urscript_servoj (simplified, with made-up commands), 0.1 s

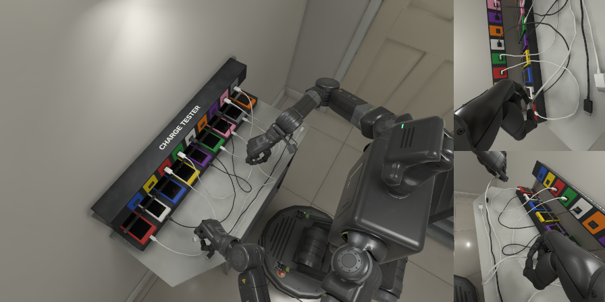R joints 64 39 -61 126 59 -74 44, 392 -30 105, -10 17 -98, 80 61 3, 0, tips 17 38 106, 19 53 109, 7 45 63, -10 43 56, -22 42 51. L joints 53 82 -54 136 39 -55 -2, 447 318 132, 55 45 -70, -62 79 1, 4, tips 18 -33 106, 19 -60 108, 7 -45 63, -10 -43 56, -22 -42 50. Torso joints 279. Base. Camera 280 423 1049, 22 -42 -88, -89 -45 -1
right: servoj([1.1237, 0.6806, -1.0666, 2.1956, 1.0357, -1.2999, 0.7765])
right: rq_move(255)
right: set_thumb([0.017, 0.038, 0.106])
right: set_index([0.019, 0.053, 0.109])
right: set_middle([0.007, 0.045, 0.063])
right: set_ring([-0.010, 0.043, 0.056])
right: set_little([-0.022, 0.042, 0.051])
left: servoj([0.9221, 1.4249, -0.9379, 2.3680, 0.6832, -0.9575, -0.0278])
left: rq_move(245)
left: set_thumb([0.018, -0.033, 0.106])
left: set_index([0.019, -0.060, 0.108])
left: set_middle([0.007, -0.045, 0.063])
left: set_ring([-0.010, -0.043, 0.056])
left: set_little([-0.022, -0.042, 0.050])
set_torso([0.279])
set_base([0.000, 0.000, 0.0000])

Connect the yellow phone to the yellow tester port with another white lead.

right: servoj([1.1383, 0.5684, -1.0794, 2.0754, 1.1132, -1.2302, 0.6304])
right: set_thumb([0.018, 0.043, 0.104])
right: set_index([0.020, 0.047, 0.105])
right: set_middle([0.007, 0.044, 0.063])
right: set_ring([-0.011, 0.043, 0.055])
right: set_little([-0.021, 0.042, 0.052])
left: servoj([0.9585, 1.4374, -0.9342, 2.2853, 0.9116, -0.7933, -0.3157])
left: rq_move(255)
left: set_thumb([0.019, -0.044, 0.101])
left: set_index([0.020, -0.049, 0.102])
left: set_middle([0.007, -0.045, 0.062])
left: set_ring([-0.011, -0.042, 0.056])
set_base([0.000, 0.000, 0.0001])
